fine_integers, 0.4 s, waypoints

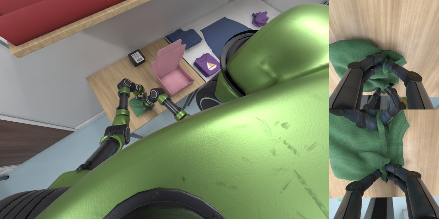R 403 -92 829, 14 5 -99, 2 -100 -5, 7, tips 0 -12 146, 12 11 147, -12 11 147. L 509 -90 830, -12 2 -99, -7 -100 -1, 5, tips 0 11 146, 12 -11 147, -12 -10 147. Base. Camera 76 -30 1700, 26 -18 -95, -56 -83 0
40313,-9168,82906,-30803,-178,-2132,650,0,-1241,14590,1151,1102,14681,-1152,1136,14680,50891,-8996,82982,-31186,1124,1915,474,0,1148,14568,1151,-1070,14724,-1152,-1003,14711,0,0,0

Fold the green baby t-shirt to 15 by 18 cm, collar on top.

40330,-8643,82967,-30803,-184,-2135,0,0,-310,14546,1151,227,14628,-1151,262,14629,50890,-8448,82971,-31187,1120,1919,0,0,322,14500,1152,-63,14662,-1151,-33,14649,1,-1,-1
